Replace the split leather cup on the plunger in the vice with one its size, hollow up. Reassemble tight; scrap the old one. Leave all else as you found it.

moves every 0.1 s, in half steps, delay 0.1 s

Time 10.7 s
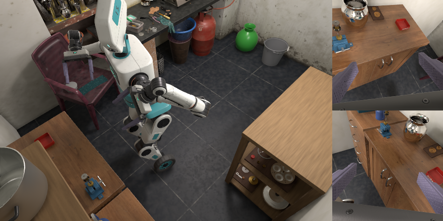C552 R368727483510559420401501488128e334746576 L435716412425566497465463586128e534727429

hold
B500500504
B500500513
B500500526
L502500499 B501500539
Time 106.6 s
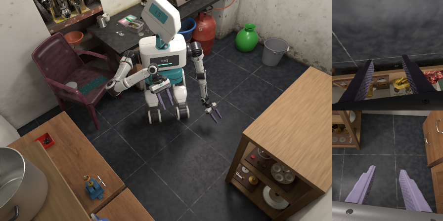C552 R491793484530584455417500444050e403769509 L608966576552572454566500575060e560844612

R500544500e500544500 L499544498e500542496
R500542500e500542500 L500542500e500542500
R500542500e500540500 L500542500e500540504
R500542500e500542500 L500542500e499542503
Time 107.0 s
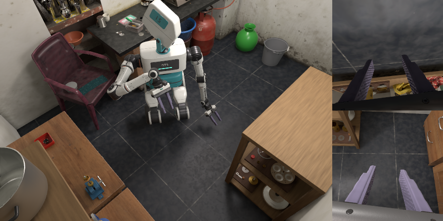C552 R491803484530584455417500444050e404779509 L608976576552572454566500575060e560854612

R500542500e500542500 L501544502e499542498
R500542500e500542500 L500542500e500542504
R500542500e500542500 L499542498e501540506
R500542500e500544500 L501542502e500542504
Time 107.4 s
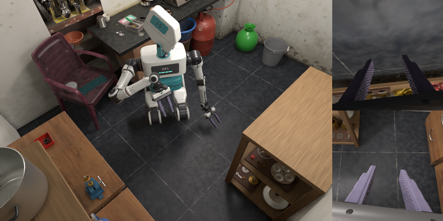C552 R491812484530584455417500444050e403788509 L608985576552572454566500575060e560863612

R500542500e500544500 L501542502e500542504
R500538500e500540500 L500538500e500538516
R500532500e502536499 L500532500e501534532
R500524500e502528499 L501524502e502526527
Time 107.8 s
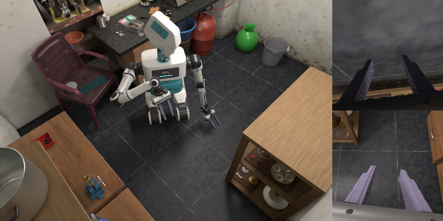C552 R491821484530584455417500444050e404797509 L608994576552572454566500575060e560872614

R500516500e500518500 L500516500e502516511
L500508500e500508500
Le499502498
R500502500
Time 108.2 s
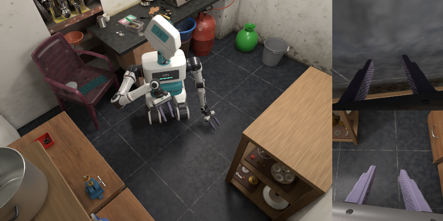C552 R491825484530584455417500444050e404801509 L608998576552572454566500575060e560876618

hold
hold
R496506498502502499497 L497500495501502502482
R479528489507510496500 L481502472501510502500
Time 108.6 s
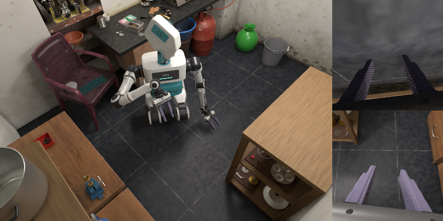C552 R491825484530584455417500444050e404802509 L608998576552572454566500575060e560876618

R461556477514520489500 L462502448503518501480
R442580469520528483500 L442502423504528502500
R432594468524534481497 L430504409505536504500
R426602474525536483500 L421504403505540504500
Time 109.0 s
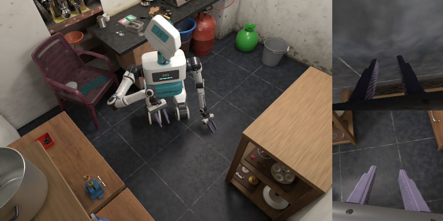C552 R481838479531586460409514460044e395810512 L599998563543574448578499563040e559876617

R423604480525536483497 L418504405506540506500
R422604490524536481500 L415502408506540506500
R422604498524536481497 L417502415505538504500
R423602504525534483500 L430502432504532502500
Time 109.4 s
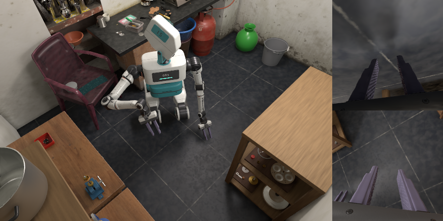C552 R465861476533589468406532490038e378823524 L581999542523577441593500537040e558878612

R424604510525534483497 L448502452504524502500
R428606515523534484500 L474500476504514502500
R431606520523534484497 L491500493501504502500
R433606524525534483500
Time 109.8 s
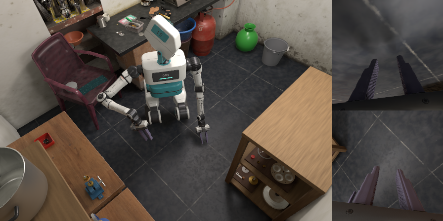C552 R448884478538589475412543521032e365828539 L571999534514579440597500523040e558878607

R436606529525534483497
R439608534525536483500e473496549
R443608536524536481497
R449610540524536481500
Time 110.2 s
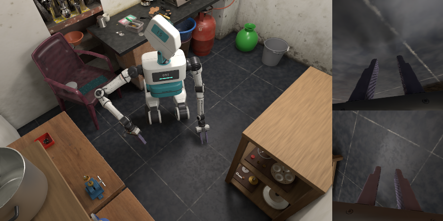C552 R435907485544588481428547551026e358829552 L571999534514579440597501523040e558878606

R456612543526536482497 L500500500
R464612545526536482500
R472614547526538482497
R483616550526538482500
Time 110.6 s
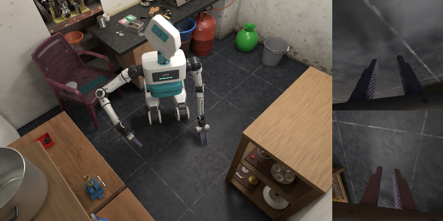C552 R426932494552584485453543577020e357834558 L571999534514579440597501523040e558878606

R493614551525540480497
R506614553527540479500
R519614552528540481497
R536612549528540481500
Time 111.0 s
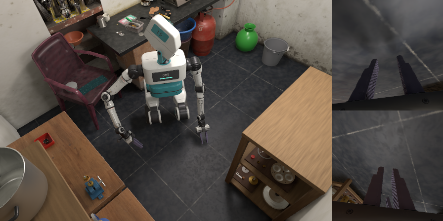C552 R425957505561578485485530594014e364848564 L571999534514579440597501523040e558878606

R548608546526538482500
R561602543526536482500
R567594539526536485500
R561576531519530489500
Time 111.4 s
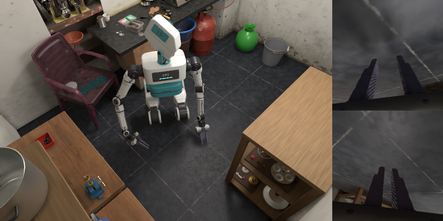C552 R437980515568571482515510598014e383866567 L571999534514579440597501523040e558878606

R546556522514520492500
R523530512508510498500
R507510503503504501500
R497504502
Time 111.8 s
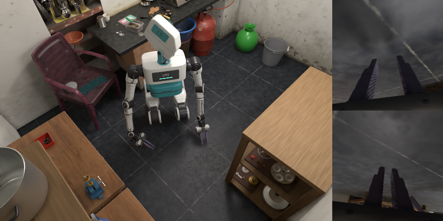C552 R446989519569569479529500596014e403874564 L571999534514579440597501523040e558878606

hold
hold
hold
hold
Le509500499
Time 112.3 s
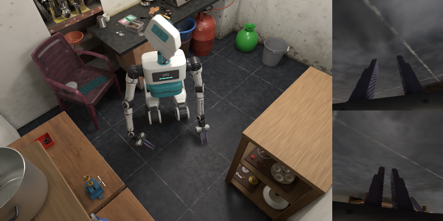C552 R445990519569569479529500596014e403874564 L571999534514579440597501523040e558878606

hold
Le514498496
hold
hold
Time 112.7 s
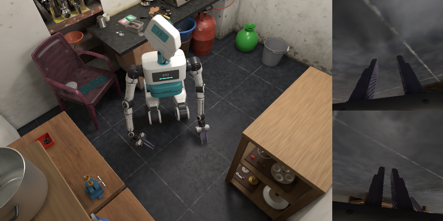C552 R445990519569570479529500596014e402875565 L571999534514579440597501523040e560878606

hold
hold
B500500496
B500500491
B500500484
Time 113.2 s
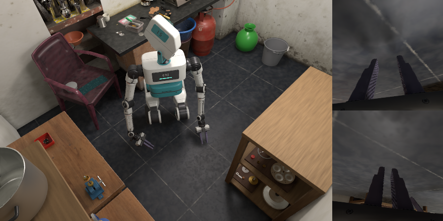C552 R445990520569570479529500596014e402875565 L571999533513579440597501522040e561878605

B500500478
R498500501 L499500498 B500500472
B500500467
B500500461
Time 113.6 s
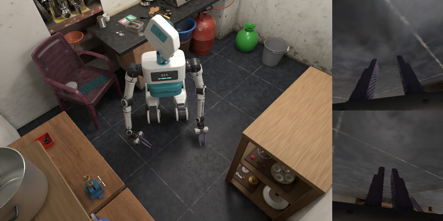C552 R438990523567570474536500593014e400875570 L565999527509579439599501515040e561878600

B500500455
B500500450
B500500445
B500500440
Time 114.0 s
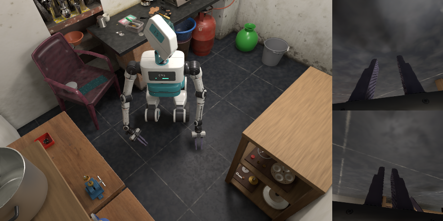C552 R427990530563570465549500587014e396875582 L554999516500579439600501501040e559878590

B500500436
L499500498500502500500 B500500433
B500500429
L500500500 B500500425
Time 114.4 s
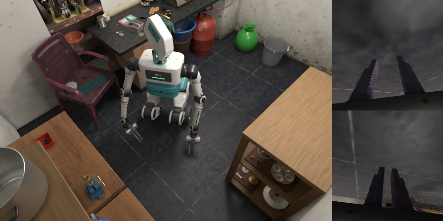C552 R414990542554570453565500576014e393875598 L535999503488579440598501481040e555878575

R498500501 B500500423
B500500421
B500500418
B500500417
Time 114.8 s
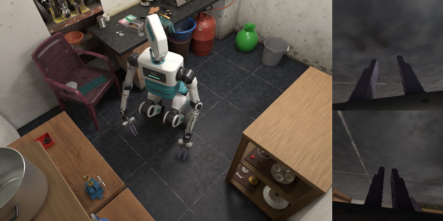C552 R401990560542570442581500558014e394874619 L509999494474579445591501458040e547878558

B500500416
B500500415
B500500415
B500500416
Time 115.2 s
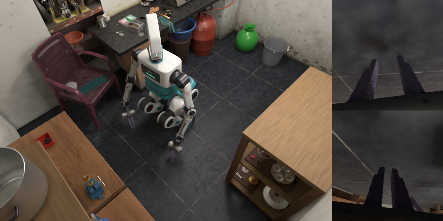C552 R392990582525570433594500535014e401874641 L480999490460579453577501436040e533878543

B500500417
B500500418
B500500419
B500500421
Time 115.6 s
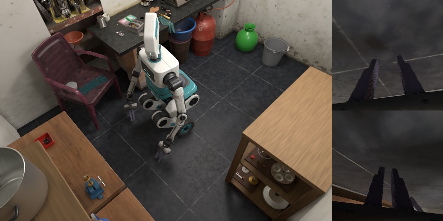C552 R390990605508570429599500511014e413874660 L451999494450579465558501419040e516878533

B500500424
B500500427
B500500431
B500500435
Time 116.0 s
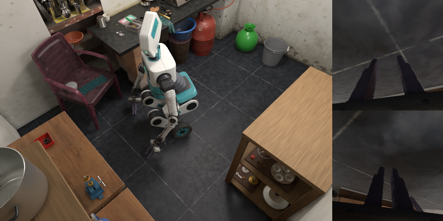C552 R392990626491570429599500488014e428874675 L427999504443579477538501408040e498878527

B500500439
B500500443
B500500447
R499500498 B500500452
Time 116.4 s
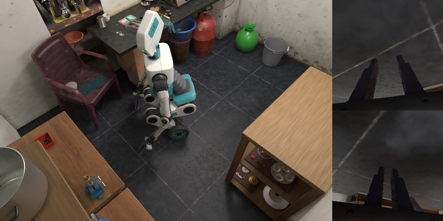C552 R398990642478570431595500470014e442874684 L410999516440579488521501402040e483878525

B500500458
B500500464
B500500470
B500500475
